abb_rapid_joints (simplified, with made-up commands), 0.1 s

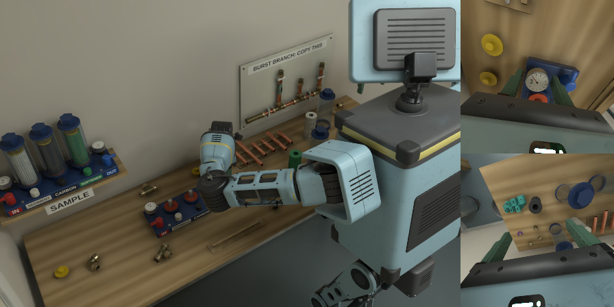R joints 108 65 -87 112 -82 98 -131, 402 -332 269, 0 1 -100, 0 100 1, 110. L joints 72 47 -72 89 71 -87 130, 490 303 60, 0 1 -100, -100 -1 0, 56. Torso joints 510. Base. Camera -504 876 1190, 64 -39 -67, -54 -84 -2
T_ROB_R: MoveAbsJ [108.3,64.6,-87.4,112.3,-82.0,98.1,-131.5], v10, fine, tool0;
T_ROB_R: g_MoveTo 110.0;
T_ROB_L: MoveAbsJ [71.6,46.7,-71.8,88.8,71.0,-87.2,129.9], v10, fine, tool0;
T_ROB_L: g_MoveTo 56.4;
Set_torso [509.6];
Set_base [0.0,0.0,0.0];

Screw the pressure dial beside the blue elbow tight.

T_ROB_L: MoveAbsJ [69.9,46.2,-69.1,89.0,69.4,-88.6,157.2], v150, fine, tool0;
Set_base [0.0,-0.1,0.0];
